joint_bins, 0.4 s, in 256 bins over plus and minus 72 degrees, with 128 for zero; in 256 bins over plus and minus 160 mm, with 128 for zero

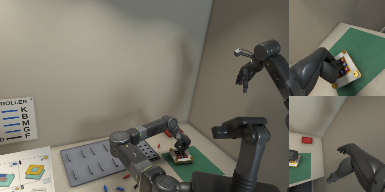R joints 147 8 -78 42 -94 106 -145, 545 -87 1292, 0 0 -100, 100 -1 0, 96, tips 15 -12 123, 21 106 124, 4 106 125, -13 107 122, -28 104 102. L joints 97 44 -81 93 101 -61 -23, 554 123 849, 0 0 -100, -37 93 0, 0, tips 21 -43 81, 18 -43 123, 6 -44 74, -10 -41 66, -22 -38 60. Torso joints 163. Base. Camera -459 280 1599, 92 9 -39, 14 -99 10

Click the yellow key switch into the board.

128 129 128 129 128 128 129 255 128 128 128 128 128 128 128 128 128 128 128 128 128 128 128 129 126 130 121 130 125 124 0 128 128 128 127 126 129 128 128 128 128 128 128 128 128 128 128 128 128 128
